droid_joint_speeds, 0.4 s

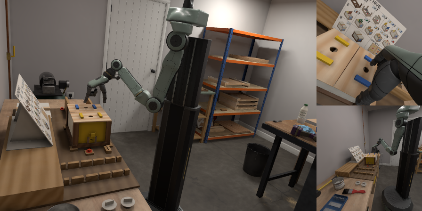R joints 69 5 126 23 -99 -28, 330 -380 228, 1 -1 -100, 86 -50 2, 69, tips 20 -5 148, 20 114 151, 8 52 89, -13 49 80. Torso joints 826. Base. Camera 1266 690 679, -81 -51 -29, -57 81 15

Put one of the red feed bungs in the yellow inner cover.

[-0.53, -0.12, 0.28, -0.35, -0.01, 0.35, 0.58, 0.000, 0.036, 0.001, 0.000, -0.023, 0.001, 0.000, 0.000, 0.000, 0.000, 0.000, 0.000, 0.000, 0.000, 0.000, 0.000]
